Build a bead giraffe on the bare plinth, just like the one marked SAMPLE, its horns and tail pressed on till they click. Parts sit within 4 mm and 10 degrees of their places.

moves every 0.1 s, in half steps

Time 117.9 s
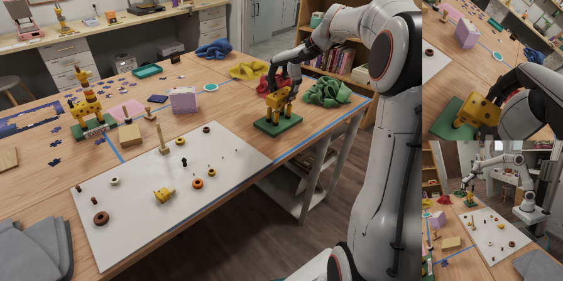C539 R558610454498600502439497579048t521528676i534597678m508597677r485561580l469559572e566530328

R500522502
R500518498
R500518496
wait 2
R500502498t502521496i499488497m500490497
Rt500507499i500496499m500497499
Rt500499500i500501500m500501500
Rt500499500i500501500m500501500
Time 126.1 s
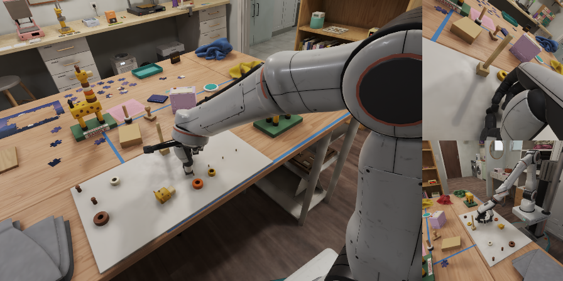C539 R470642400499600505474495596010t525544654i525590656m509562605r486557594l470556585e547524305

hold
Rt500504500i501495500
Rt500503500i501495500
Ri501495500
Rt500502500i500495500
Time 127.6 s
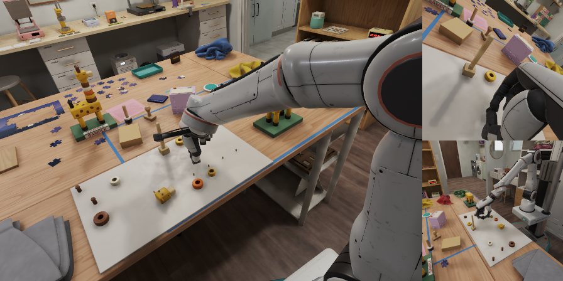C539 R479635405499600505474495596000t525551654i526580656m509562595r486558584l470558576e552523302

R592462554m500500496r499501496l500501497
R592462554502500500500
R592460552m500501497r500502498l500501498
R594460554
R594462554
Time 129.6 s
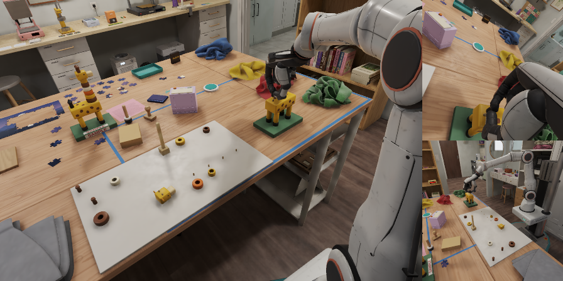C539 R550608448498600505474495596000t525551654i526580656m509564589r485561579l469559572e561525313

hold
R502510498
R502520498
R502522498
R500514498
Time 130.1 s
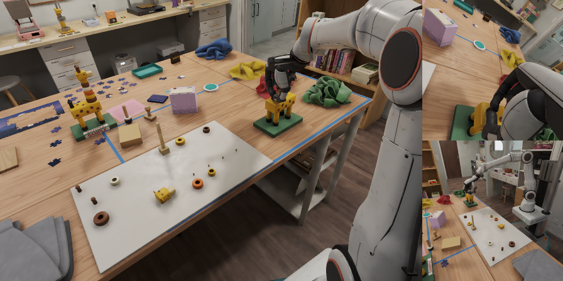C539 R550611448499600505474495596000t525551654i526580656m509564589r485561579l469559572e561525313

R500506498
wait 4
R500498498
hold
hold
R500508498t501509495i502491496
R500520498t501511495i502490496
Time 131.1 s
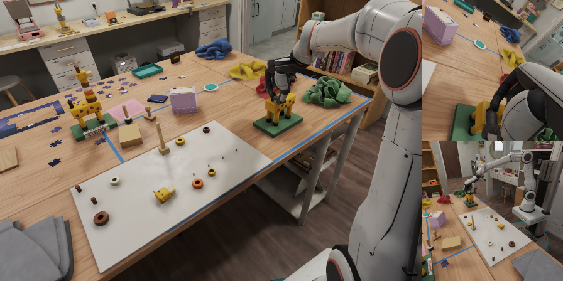C539 R550613448499600505474495596000t525551654i526580656m509564589r485561579l469559572e561525314

R500524498
R500530498
R500530498i501489495
R500528498
R500514498
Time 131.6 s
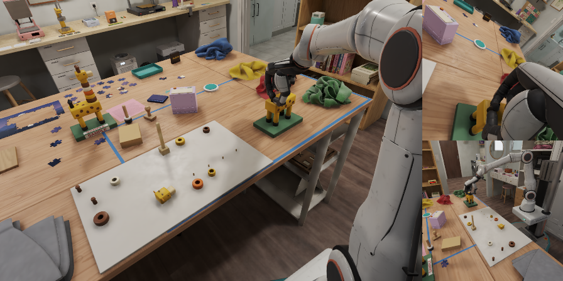C539 R550615448498600506474494596000t524550653i526580655m509564589r485561579l469559572e561525314

R500502498
R498492498
R498486496
Rt502510496i502491496
Rt502510495i502490495
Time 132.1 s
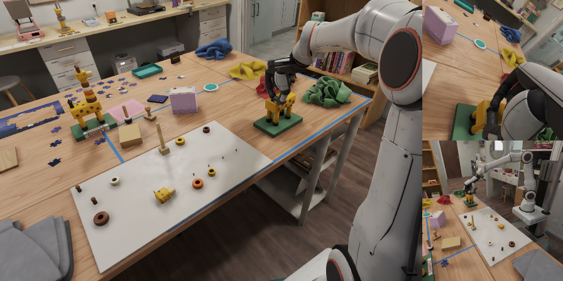C539 R550613447499600505474495596000t524551654i526580656m509564589r485561579l469559572e561525313

R500494498t502511495i502489495
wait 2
R498500498
R498504498
hold
R500500498
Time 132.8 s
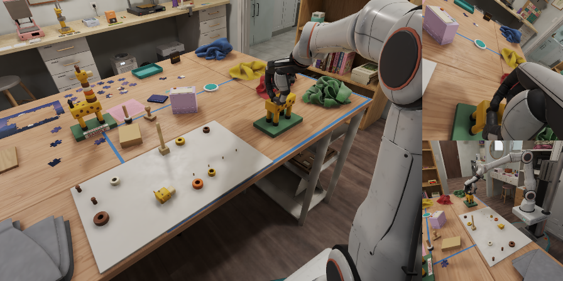C539 R550614448499600505474495596000t524551655i526579656m509564589r485561579l469559572e561525314

hold
Rt502508496i502493496m500500499
Rt501505498i501496498
Rt500502499i500498499m499500500
Rt500499500i499500500m500500501
Rt500499500i500501500
Rt500498500i500501500
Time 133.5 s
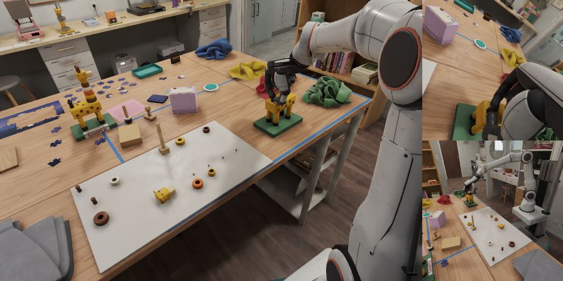C539 R550614447499600505474495596002t524549655i526582657m509564589r485561579l469559572e561525314

Rt500497500i500502500
Rt500494500i499506499m500499502r500499502l500499502
Rt501496500i499508499m500499508
Ri499505500m500497510r500497508l501497507
Rm500499510r500498506l501499504
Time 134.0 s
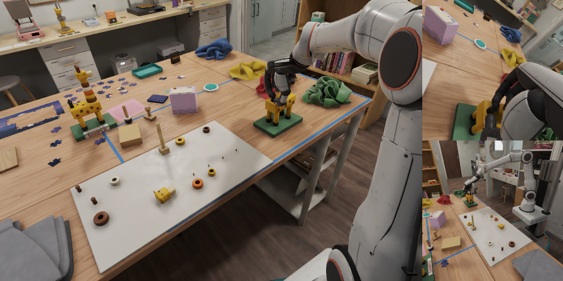C539 R550614447499600505474495596010t524544655i525589657m509561599r486558585l469557577e561525314

R500496498t500501500m500500507l501498507
R500480498i500499500m500500503r501498505l501499506
R498460498m500500503l501498504
R486434495500498500500r500500503l501500502
R469422489500496500500r500501502l501500501
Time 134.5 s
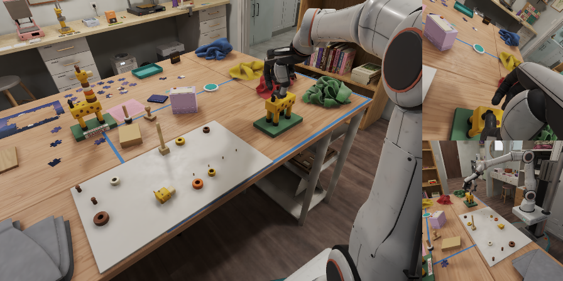C539 R549606447498600505474495596009t524545655i525589657m509561605r486556591l470555584e561524311

R439432483500494500500r500501502
R414460475500490500500r500500502
R400488470500488500500
R396504468500488500500
R398512470500490502500
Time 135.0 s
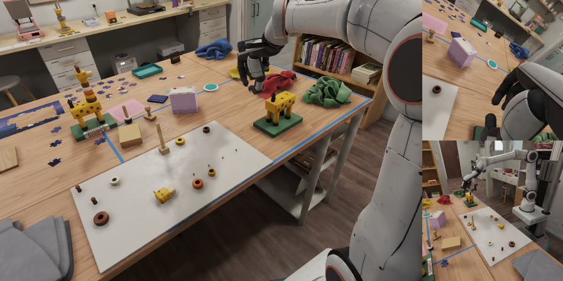C539 R523597440499600506465494593009t524545655i525589657m509561605r486557593l470555584e558523306

R396514470500490502500
R396516470498488502500
R398514470500488502500
R396514470500488502500
R398514470500488502500
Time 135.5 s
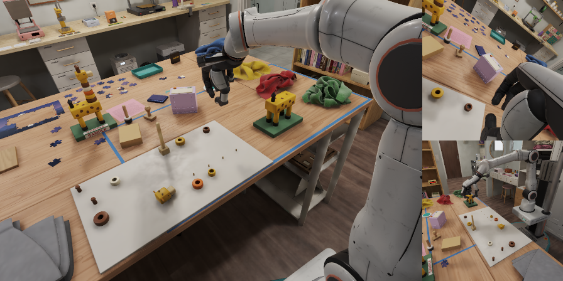C539 R495601431498600505455495589009t524545655i525589657m509561605r486557593l470555584e555523306

R398514470500490502500
R398514470500490502500
R396514470500488502500
R398516470500488502500
R400514470500488504500
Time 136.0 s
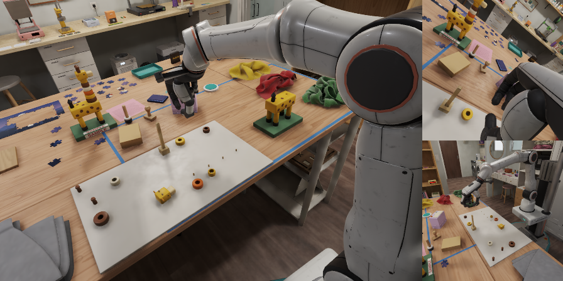C539 R470605424499600504447495585009t524545655i525589657m509561605r486557593l470555584e549525310

R402516470500488504500
R412532473500490502500
R431548480500492502500
R461550489
R488540497
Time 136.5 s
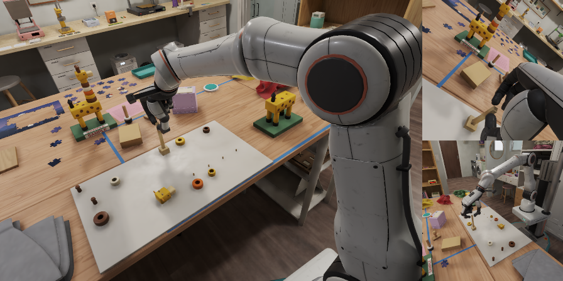C539 R448616417498600504441496580009t524545655i525589657m509561605r486557593l470555584e540528315

R502524498
hold
hold
hold
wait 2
R504498500
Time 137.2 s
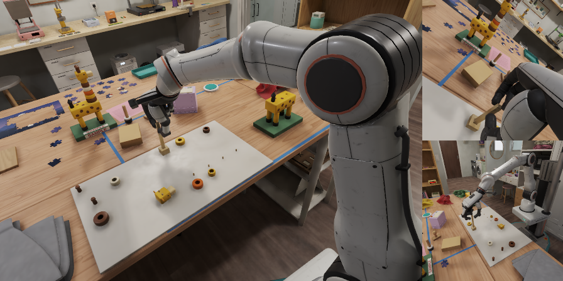C539 R449618417497600504441495580009t524545655i525589657m509561605r486557593l470555584e540528316

hold
hold
hold
R504508502502498500500
R504522502502496500500
R502538502
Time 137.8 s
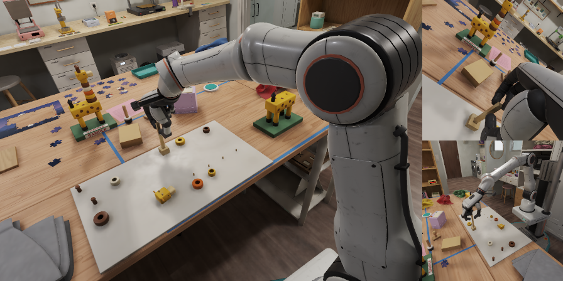C539 R449620418497600505440494580009t524545655i525589657m509561605r486557593l470555584e540528317

R502542500
R502538498
R502524498
R502512498
hold
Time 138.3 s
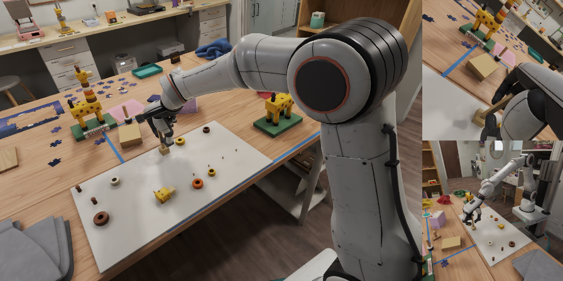C539 R449629418497600504439495579009t524545655i525589657m509561605r486557593l470555584e538529319

hold
Rt500502500i500497500
Rt500505500i501495500
Ri501495500
Ri501495500
Rt500502500i500495500
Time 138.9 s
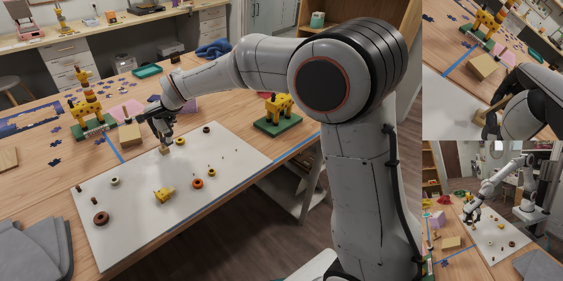C539 R449630418497600505439494579001t524550655i526583657m509561605r486557593l470555584e538529319

Rt500503500i500495500
Rt500503500i500495500
Rt500499499i500499499
Rt501502498i501496498m499500499r500501499l500500499
Rt501506497i501494496m500500496r500500496l500500496
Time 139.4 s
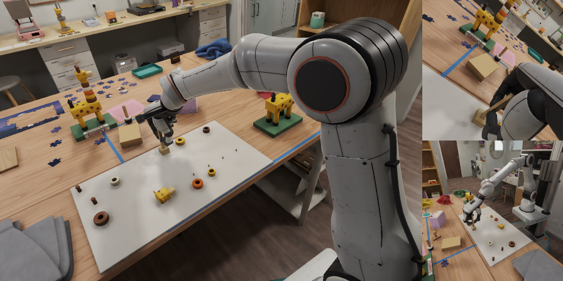C539 R449630418497600505439494579000t525551654i526579657m509561604r486557593l470555584e538529319

R502496500t501509496i501492495m500500495l501500496
R502486500i501493496m500500495r499500496l501501496
R502470498t501509497i501492497m500500495r499500496l501501496
R504444498m500500496r500500496
R512426503m500500496r500501496l500501497
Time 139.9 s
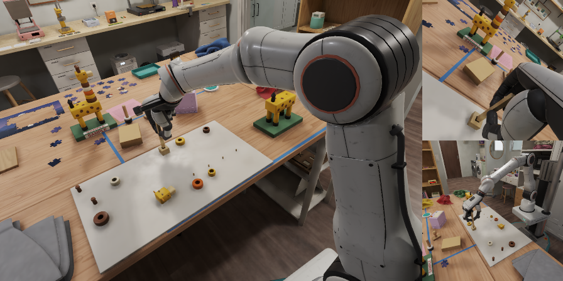C539 R449623418497600505439494579000t524552654i526578657m509562597r486557586l470556578e539528317

R543426513m500500496r500501496l500501497
R572438524m500500496r500501496l500501497
R592454529m500500496r500501497l500501497
R602466534
R605472537m500502498r499502498l500502498
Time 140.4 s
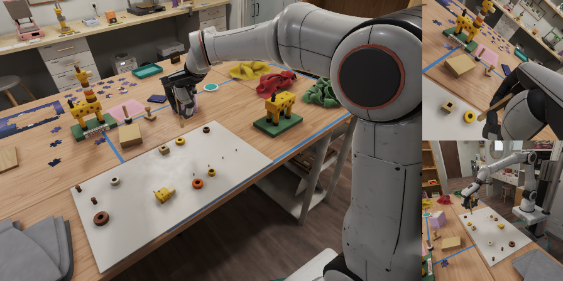C539 R471608426496600505439494579000t524552654i526578657m509562590r486558581l469558573e548525312

R606472535
R606472535
R604472534m500501499r500502499
R604472534
R602472534
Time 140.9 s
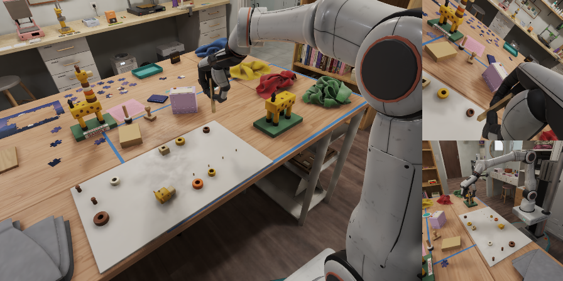C539 R499600436496600505439494579000t524552654i526578657m509564589r486561579l469560572e554525311

R604472534
R604472534
R604472534
R600474534
R604474534
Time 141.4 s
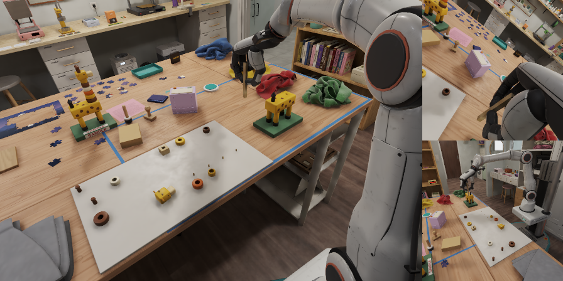C539 R524594445496600505439494579000t524552654i526578657m509564589r486561579l469560572e558525316

R602474532
R602472532
R602474534
R602478534
R598486532
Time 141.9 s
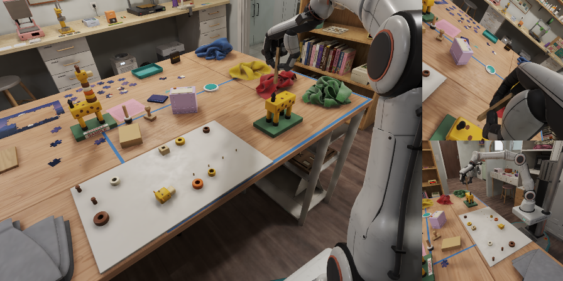C539 R552587455496600504439494579000t524552654i526578657m509564589r486561579l469560572e565529327

R580516526
R561546519
R531556511
R508544501
R498522498
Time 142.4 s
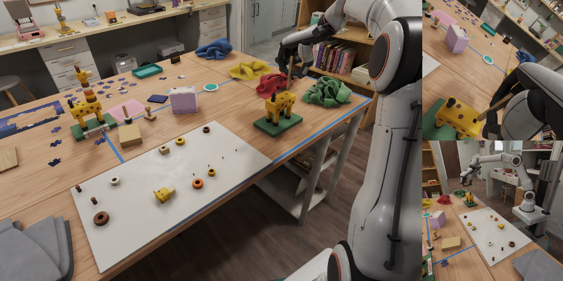C539 R565597460496600504439494579000t524552654i526578657m509564589r486561579l469560572e569533333

R498506496
hold
R498496498500500498500
hold
R498498498
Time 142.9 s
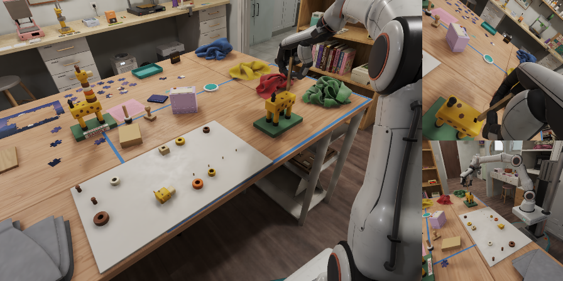C539 R565597460497600504439495579000t524552654i526578657m509564589r486561579l469560572e569533333

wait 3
R498498496
hold
hold
R498498498
hold
R500500498500502500500
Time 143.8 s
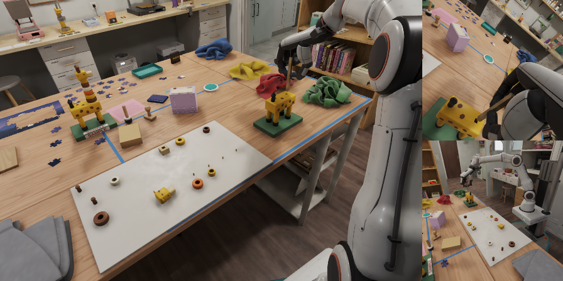C539 R564597459497600504439495579000t524552654i526578657m509564589r486561579l469560572e569532333

R500506498500506500500
R500510498500510500500
R500512498502510500500
R500512498502508500500
R500512498
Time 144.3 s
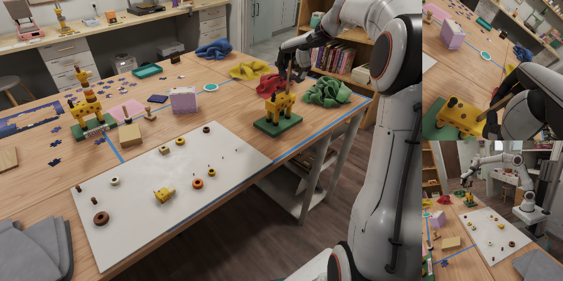C539 R565601459497600505445494583000t524552654i526578657m509564589r486561579l469560572e568531331

R500508498
R500504498
hold
hold
R500504498
